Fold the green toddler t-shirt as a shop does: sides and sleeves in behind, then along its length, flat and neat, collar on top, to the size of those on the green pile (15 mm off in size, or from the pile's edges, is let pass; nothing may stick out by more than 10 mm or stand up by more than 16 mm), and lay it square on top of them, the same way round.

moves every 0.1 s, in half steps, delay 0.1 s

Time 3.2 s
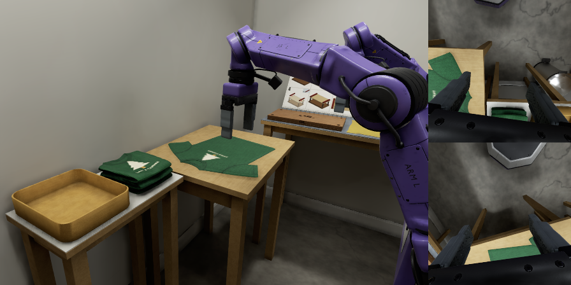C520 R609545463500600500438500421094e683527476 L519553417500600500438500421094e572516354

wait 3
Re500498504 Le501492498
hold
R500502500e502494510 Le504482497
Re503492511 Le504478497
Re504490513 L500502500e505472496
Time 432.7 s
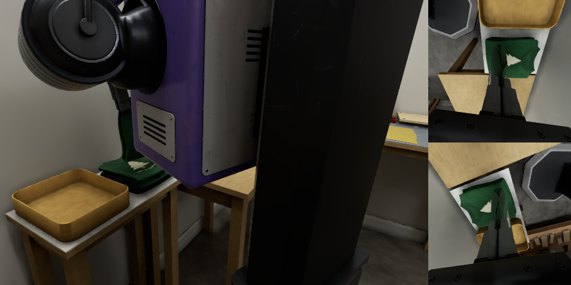C520 R462541451486598489578504438007e547455460 L441542426511597521422496562007e467434358

R522512491499488497500 L534512482499488497500e513496489
R522514491499488497500 L534514482499488497500e505494487
R522516491499488497500 L534516482497488496500e497494487
R522518491497490496500 L535518484497490496500e491494491
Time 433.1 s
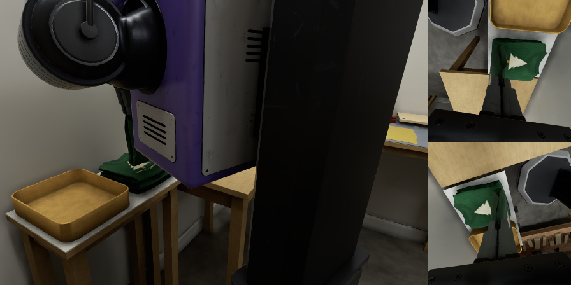C520 R465543450488598487582503443007e549456462 L447543423511597521418497557007e470434356

R522522493497490496500 L532522485497490496500e494498495
R520522492497490496500 L530522486499490497500e498500499
R518524491499490497500 L524526488499490497500e500502504
R515526492499492497500 L519526490499492497500e498504508
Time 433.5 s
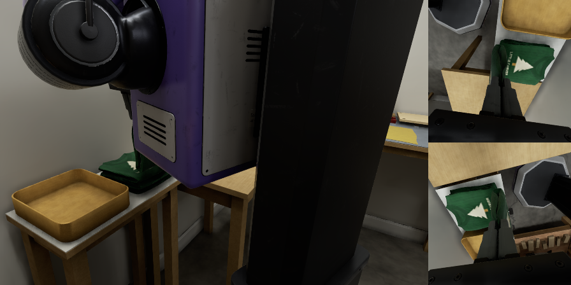C520 R468547449490598485585501448007e550457463 L452547421512597521415499552007e469433355

R513530493 L516530490e493506514
R510532494 L511532492e489508517
R509532496498498499500 L507532495498500499500e485508519
R506532497 L506532497
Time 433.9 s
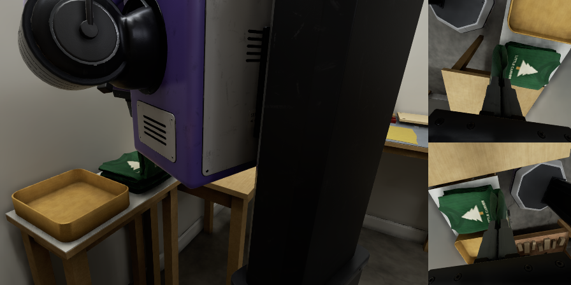C520 R471551447492598484587499450007e549459464 L454551419512597521413500549007e468434357

R505526498498500499500 L505526498498500499500
R503522499 L503520499
L500512500
hold
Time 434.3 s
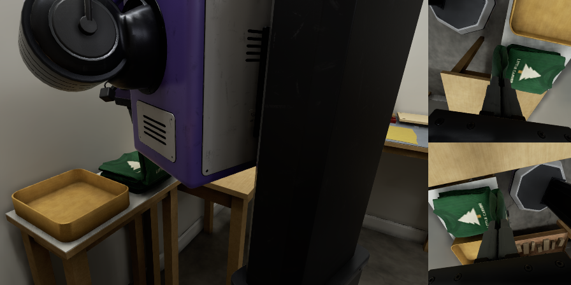C520 R471556447492598484587499451007e548461465 L455556419512597520413501550007e466435360

hold
hold
hold
hold
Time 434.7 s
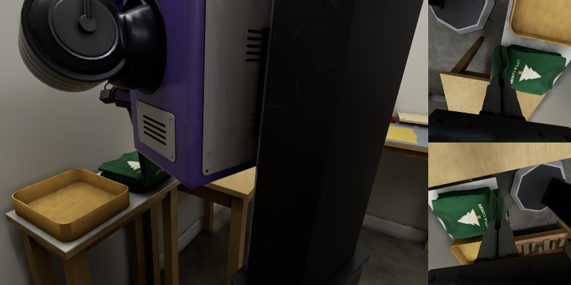C520 R471556447492598483587499451007e548461465 L455556419512597520413501549007e466436361

hold
R497500501499500497500 L497500501499500497500
R494502503 L494502503
R487504507497500496500 L487504507497500496500
R481506510497500496500 L481504510497500496500
R477506515498500495500 L477506515498500495500
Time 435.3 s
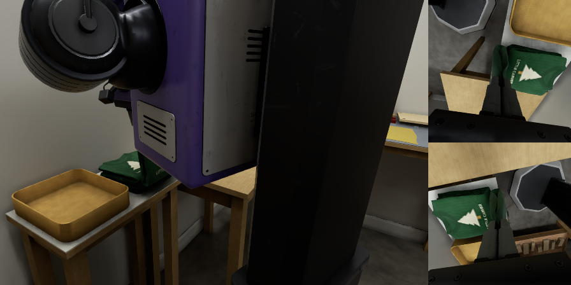C520 R471557447493598483587497451007e547461465 L455557419514597519413502550007e465436362

R473506518497500494500 L473506518497500494500
R468506517497500494500 L470506518497498494500
R468506517497500494500 L468508517497498494500
R467508517497500494500 L467508517497500494500e463516519
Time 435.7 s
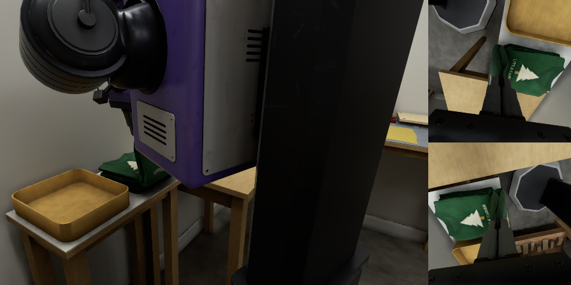C520 R467558450496598481587494451007e542463465 L451558422517597517413506549007e461438365

R467508517497500494500 L467508517497500494500
R467508517497500494500 L468508517497500492500
R468508517497500494500 L469508516496500491500
R469510516497500494500 L469510516
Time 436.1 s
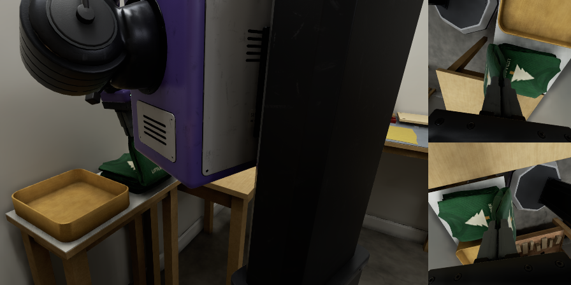C520 R462559453500598479586490451007e536467465 L446559425520597516413510549007e456440368

R469510516497500494500 L469510516497500494500
R469514516497500494500 L469514516
R469514516 L469516516497500496500
R470518514497500496500 L469518516497500496500
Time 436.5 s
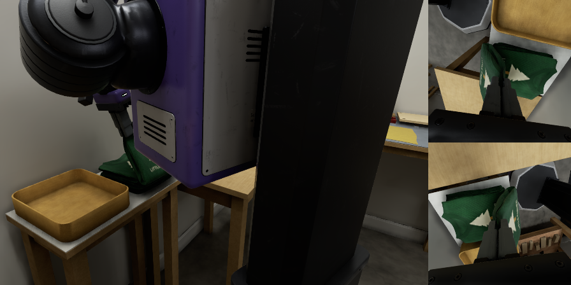C520 R457561456503597477586486451007e530470465 L441561427524596514414514549007e451443371

R472520515497500496500 L469520516497500496500
R472522515 L472520515497500496500
R472522515498500495500 L472522515498500495500
R473522513 L473522513e469526516
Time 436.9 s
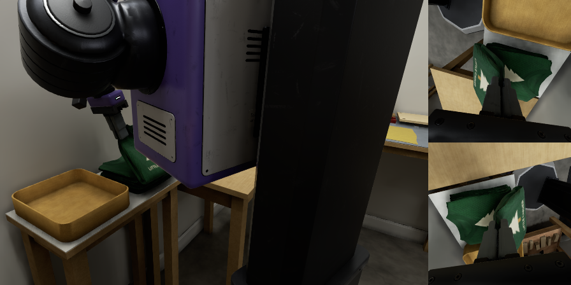C520 R452564458506597476586483451007e525475464 L436564430526596512414517549007e448447375

R475524514 L473524513e469526516
R475526514 L475526514e474526516
R475526514 L476526512e478528516
R476528512 L477528513e489530521
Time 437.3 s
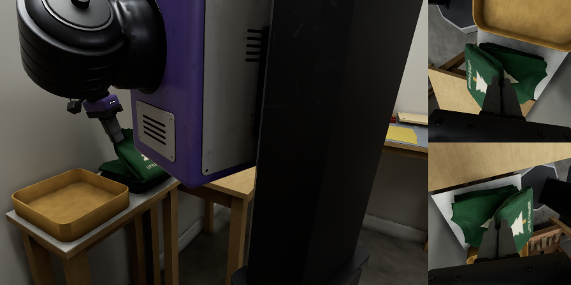C520 R448567460508597475585481452007e520479462 L432567432528595512415519549007e443451377

R477528513 L477528513e497530523
R478530511 L478530511
R478530511 L478530511
R479532510 L480532512
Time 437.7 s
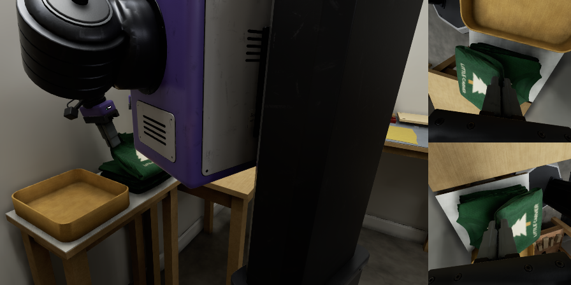C520 R445572462508597475585481452007e516485461 L428572434527595512415519549007e442456381

R481532510501500503500 L479532510501500503500
R481532510 L481532510
R481534510503500504500 L482532509
R484532510503500504500 L484532510501500503500
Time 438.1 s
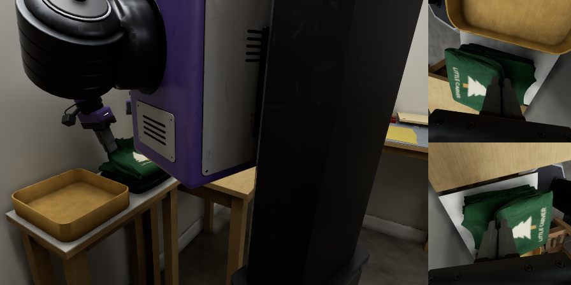C520 R441577464507597475585481452007e512490460 L425577436527596512415518549007e440461383

R485530508503500504500 L485528508503498504500
R488522505 L488522505
R491516504501500503500 L492518503501500503500
R495510502
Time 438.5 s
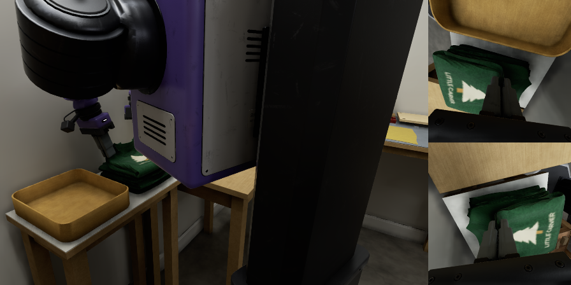C520 R439582466505597476586483451007e510494458 L423582437525596513414516548007e438464385

hold
L499502502
hold
R500500500
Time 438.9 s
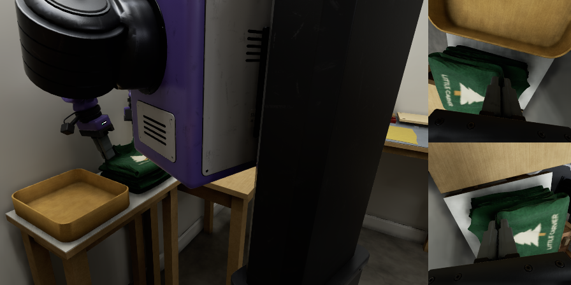C520 R438583466505597477586484451007e510495458 L422583438525596513414516549007e438466386

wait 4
R497500501502500501500 L497500501502500501500
R495502504503500504500 L495502502503500504500
R493502505 L494502503
R493502505503500506500 L493502505502500505500
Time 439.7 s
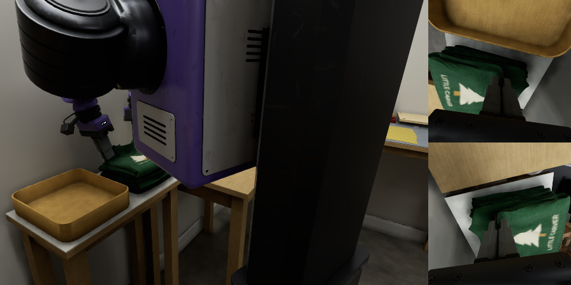C520 R438583466504597477586485451007e509495458 L422583438524596514414515549007e438466386

R494502503
L496500503
hold
hold
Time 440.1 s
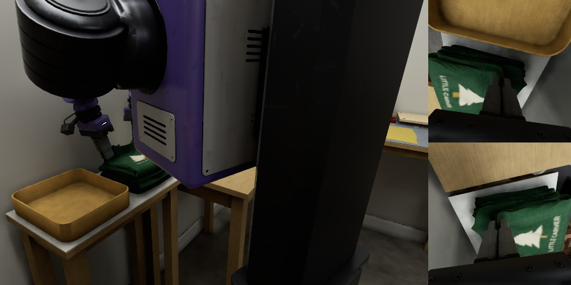C520 R437583467502598479586488451007e510495458 L421583439522597514414513549007e439466386

hold
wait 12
R497500501500500500540 L497500501502500501540
R494498503501500503540 L494500503503500504540
R488498505503500504539 L488500505503500504527
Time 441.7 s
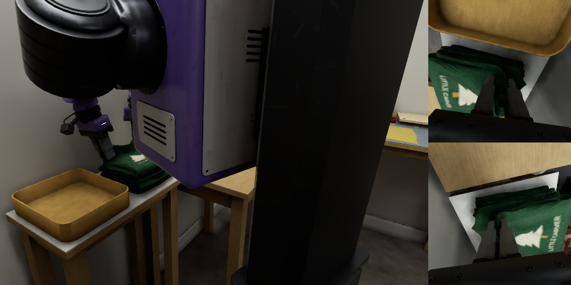C520 R437583467501598479586488451024e510495458 L421583439522597514414512549036e439466386

R485498508503500506500 L485498508503500506500
R479498510503500506500 L479498510505500507500
R476498512504500509500 L476498512504500509500e495500497
R475498514506500510500 L475498514506500510500
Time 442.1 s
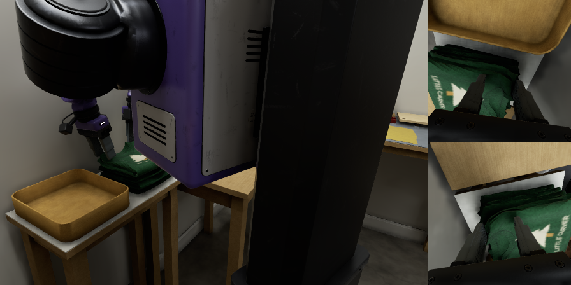C520 R434583468499598480587491451048e509496458 L418583440519597517413508549048e439466386

R474498516506500510500 L475498514506500510500
R475498514506500510500 L475498514506500510500
R477498513506500510500 L477498513506500510500
R482498509504500509500 L481498510504500509500
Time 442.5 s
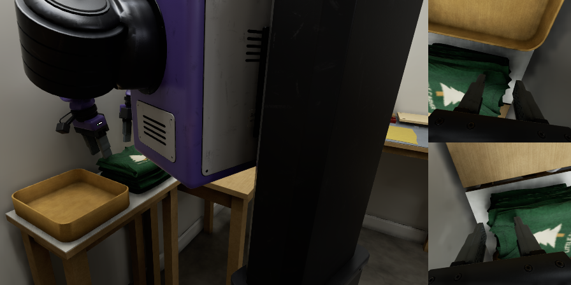C520 R430583471494598483587497451048e508497457 L414583442514597520413502549048e438466386

R487500507503500506500 L487498507
R491500504 L491498504
R495500502501500503500 L496500503501500503500
hold
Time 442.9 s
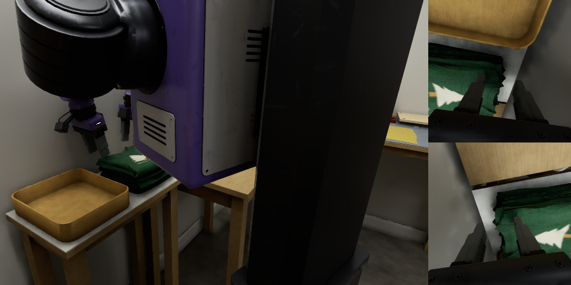C520 R428583472490598485587501451048e508497456 L412583443511597521413499549048e438466386

L500500500
hold
hold
R504494500 L504494497
R512490499e515490515 L508490493
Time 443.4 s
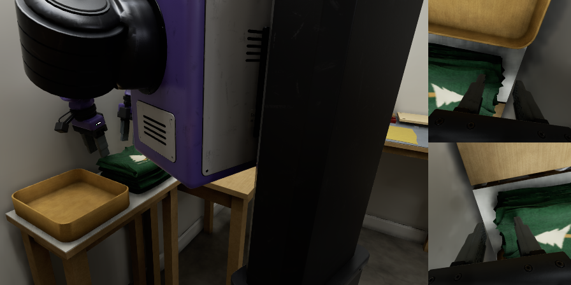C520 R428583472490598485587502451048e508497456 L412583444510597521413498549048e438466386

R521482499 L515482488497500501500
R529476497 L522476484496500503500
R536476492 L529476479
R543480486498500499500 L535480475496500503500
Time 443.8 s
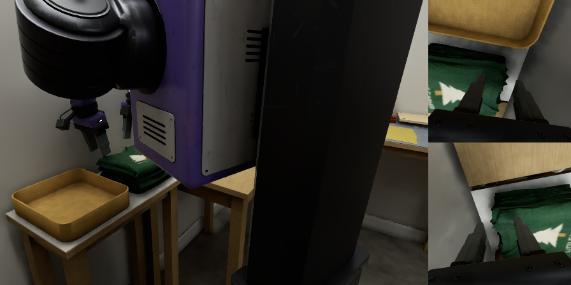C520 R431580471490598485587502451048e511494459 L414580442509597520413498549048e440464385

R546486481 L541486472
R549490478499500497500 L546490472496500498500e522472489
R551494475 L550494472e516474486
R552496473502500496500 L552496473e510474485
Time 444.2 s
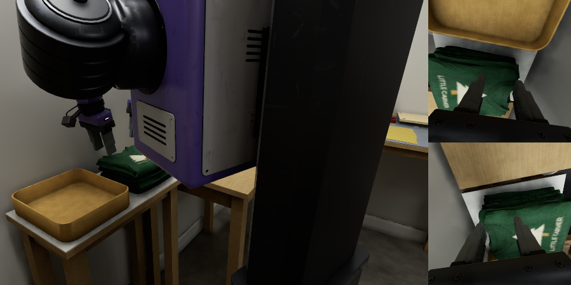C520 R438578469490598485587501451048e517487463 L421578438509598519413498549048e445459384

R552498468502500496500 L553498471499500497500e508476484
R553498471502500496500 L553498471e506476483
R554500469502500496500 L553500471e506478483
R554502469502500496500 L556502470e506480485
